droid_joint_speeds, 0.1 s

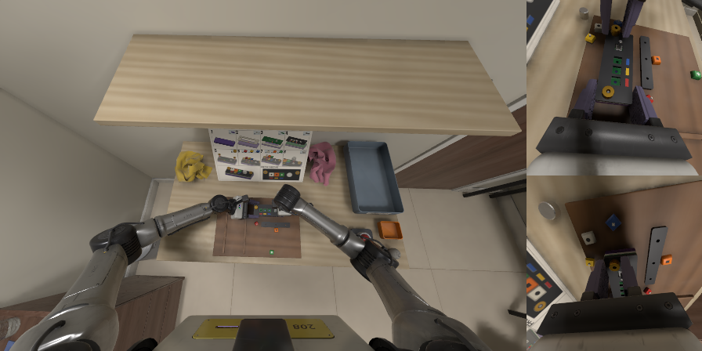R joints 17 20 -54 102 -154 95 143, 366 -83 57, 0 0 -100, -100 -3 0, 23. L joints 30 34 -81 86 -64 28 -91, 360 37 31, -3 -87 -50, -100 3 0, 52. Torso joints 489. Base. Head 0 69. Camera 216 0 832, 36 0 -93, 0 -100 0

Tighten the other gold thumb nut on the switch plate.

[0.36, 0.24, -0.51, 0.02, 0.36, -0.23, -1.56, 0.76, 0.00, 0.00, 0.00, 0.00, 0.00, 0.00, 0.00, 0.53, 0.000, 0.000, 0.000, 0.00, 0.00, 0.00]
